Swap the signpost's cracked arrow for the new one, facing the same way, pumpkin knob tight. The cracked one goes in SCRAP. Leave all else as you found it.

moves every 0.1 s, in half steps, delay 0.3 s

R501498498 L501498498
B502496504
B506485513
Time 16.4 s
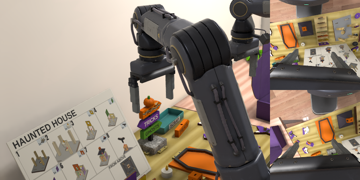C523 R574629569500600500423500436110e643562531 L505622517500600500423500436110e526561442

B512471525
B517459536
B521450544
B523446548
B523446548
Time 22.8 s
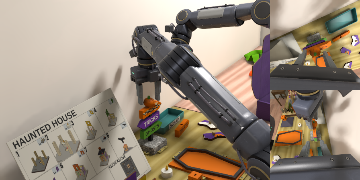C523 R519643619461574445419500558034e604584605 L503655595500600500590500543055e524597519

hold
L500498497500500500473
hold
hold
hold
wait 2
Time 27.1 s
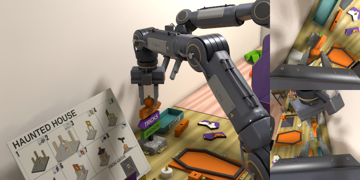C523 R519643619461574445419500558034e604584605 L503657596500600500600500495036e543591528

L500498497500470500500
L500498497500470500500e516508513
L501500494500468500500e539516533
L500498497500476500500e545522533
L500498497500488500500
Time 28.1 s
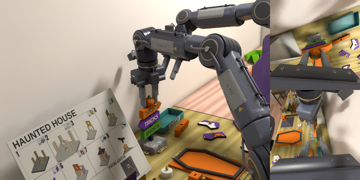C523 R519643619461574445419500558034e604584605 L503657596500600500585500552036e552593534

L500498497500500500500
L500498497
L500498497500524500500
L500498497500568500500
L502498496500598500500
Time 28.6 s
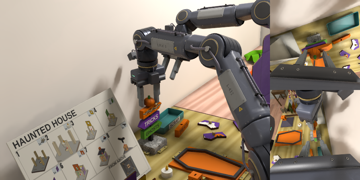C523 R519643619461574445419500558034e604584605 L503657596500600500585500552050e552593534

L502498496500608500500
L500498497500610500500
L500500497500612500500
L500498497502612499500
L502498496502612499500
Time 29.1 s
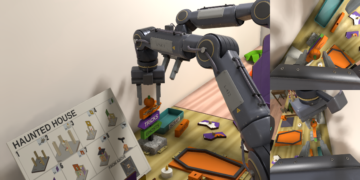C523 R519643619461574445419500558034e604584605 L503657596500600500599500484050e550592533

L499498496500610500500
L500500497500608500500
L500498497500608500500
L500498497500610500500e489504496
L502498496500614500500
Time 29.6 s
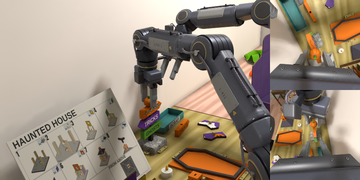C523 R519643619461574445419500558034e604584605 L503657596500600500539500408050e546591530

L502500496500612500500
L500498497500608500500
L500498497500610500500
L500498497500610500500
L502498496500610500500
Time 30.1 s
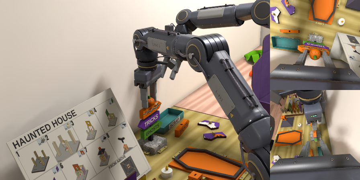C523 R519643619461574445419500558034e604584605 L503657596500600500443500418050e543591528

L502498496500612500500
L500498497500610500500
L499500496500610500500
L500500497500608500500
L500498497500610500500
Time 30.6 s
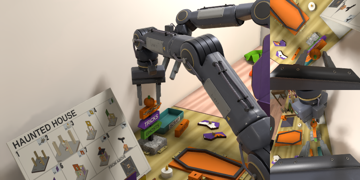C523 R519643619461574445419500558034e604584605 L503657596500600500400500505050e538591526

L500498497500612500500
L500498497502612499500
L500498497502610499500
L500498497500612500500
L503498497500612500500
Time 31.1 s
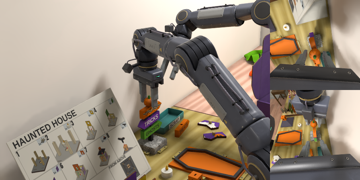C523 R519643619461574445419500558034e604584605 L503657596500600499450500586050e534592524

L502500496500612500500
L500500497500610500500
L500498497500592500500
L500498497502558499500
L500498497502536499500
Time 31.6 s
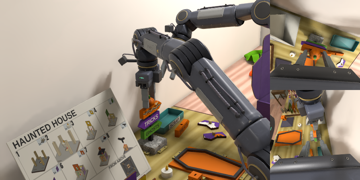C523 R519643619461574445419500558034e604584605 L503657596500600499538501593050e531593522

L502498496501526502500
L503498497501524502500
L502498499500526500500
L500500497500526500500
L502502496500526500500e480516498
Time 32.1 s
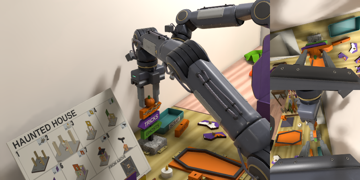C523 R519643619461574445419500558034e604584605 L503657596500600500580500560050e529594521

L502498496500524500500e460532489
L499498496500514500500
hold
hold
hold
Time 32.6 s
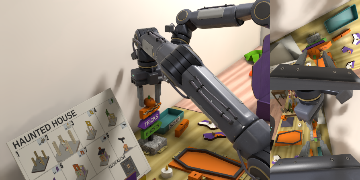C523 R519643619461574445419500558034e604584605 L503657596500600500592500539050e525597520

L502498499500500500478
hold
hold
hold
hold
hold
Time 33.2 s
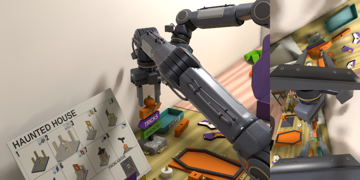C523 R519643619461574445419500558034e604584605 L503657596500600500593501538050e524598520

L500498497502492499500
L500498497502454499491
L500498497500414500500
L500498497500394500500e503502503
L500498497500392500500
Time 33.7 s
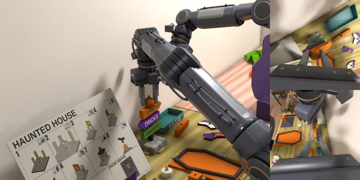C523 R519643619461574445419500558034e604584605 L503657596500600500592500540036e524598520

L500498497500392500500
L500498497500388500500
L500498497501388502500
L500498497501388502500
L500498497500390500500
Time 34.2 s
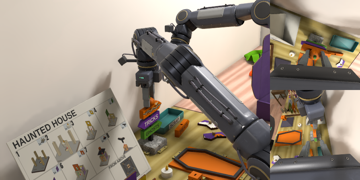C523 R519643619461574445419500558034e604584605 L503657596500600500536500593036e525597520

L500498497500388500500
L500498497500388500500
L500498497500390500500
L500498497500390500500
L500498497500390500500
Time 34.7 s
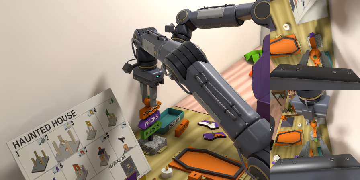C523 R519643619461574445419500558034e604584605 L503657596500600500441500580036e528595521

L500498497500390500500
L500498497500390500500
L500498497500390500500
L500498497500390500500
L500498497500388500500
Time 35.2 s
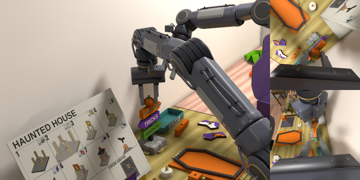C523 R519643619461574445419500558034e604584605 L503657596500600500400501492036e532593522

L500498497500390500500
L500498497500388500500
L500498497500388500500
L500498497500388500500
L500498497498390501500
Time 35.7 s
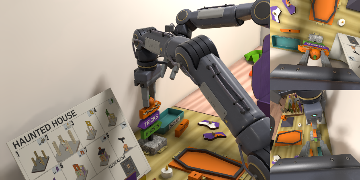C523 R519643619461574445419500558034e604584605 L503657596500600500462500408036e535591524

L500498497498390501500
L500498497500390500500
L500498497500392500500
L500498497500390500500
L502498496500388500500
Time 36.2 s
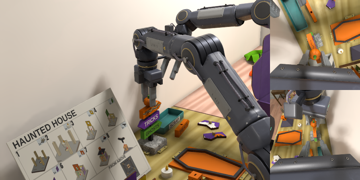C523 R519643619461574445419500558034e604584605 L503657596500600500550500413036e539591526

L502498496500394500500
L500498497500420500500
L500498497500450500500
L500498497500466500500
L500498497500468500500
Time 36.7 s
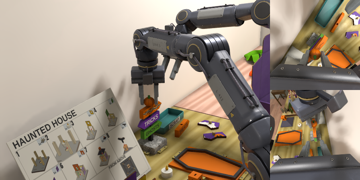C523 R519643619461574445419500558034e604584605 L503657596500600500600500503036e543590528

L502498496500468500500
L501500494500470500500e528510521
L499498496500472500500e550522537
L500498497500482500500
Le514512514
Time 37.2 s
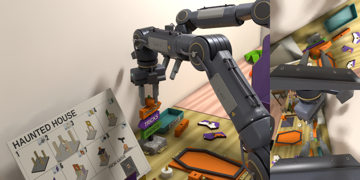C523 R519643619461574445419500558034e604584605 L503657596500600500592500540036e545591529

hold
hold
L500498497500500500514
hold
hold
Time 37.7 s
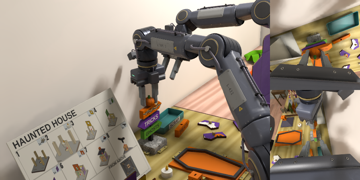C523 R519643619461574445419500558034e604584605 L503657596500600500586500552036e552593535

hold
L502498496501506502500
L502498496501544502500
L500498497500586500500
L499500496499606498500
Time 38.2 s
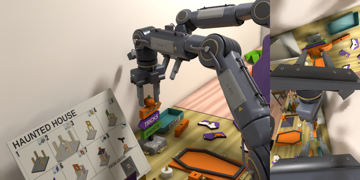C523 R519643619461574445419500558034e604584605 L503657596500600500586500552050e552594535

L500500497500612500500
L502498496500612500500
L502498496500612500500
L500498497502610499500
L500498497502612499500
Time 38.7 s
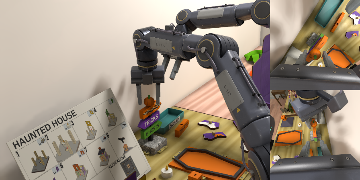C523 R519643619461574445419500558034e604584605 L503657596500600500599500484050e550592533

L499498496500612500500
L500498497500610500500
L500498497500610500500
L500498497500610500500
L502498496500610500500
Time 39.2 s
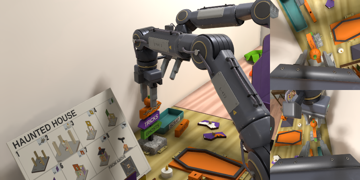C523 R519643619461574445419500558034e604584605 L503657596500600500539500408050e546591530

L502498496500610500500e490504498
L500500497500610500500
L502500499500610500500
L500498497500610500500
L499498496500610500500
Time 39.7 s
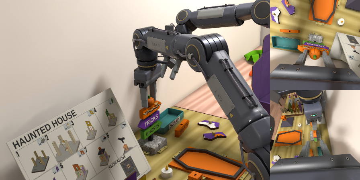C523 R519643619461574445419500558034e604584605 L503656596500600500451500413050e542590528

L499498496500610500500
L502498496502610499500
L502498496502612499500
L500498497500612500500
L500498497500610500500
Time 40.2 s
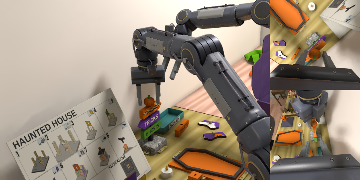C523 R519643619461574445419500558034e604584605 L503657596500600499400500503050e538591526

L500500497500612500500
L500498497501610502500
L502498496501610502500
L502498496500612500500
L500500497500610500500
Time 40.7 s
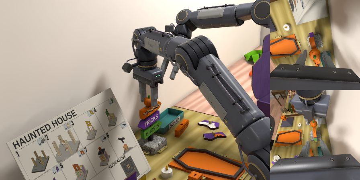C523 R519643619461574445419500558034e604584605 L503657596500600499450501587050e534592524

L500500497500610500500
L500498497500602500500
L503498497500578500500
L502500499502544499500
L500498497500528500500
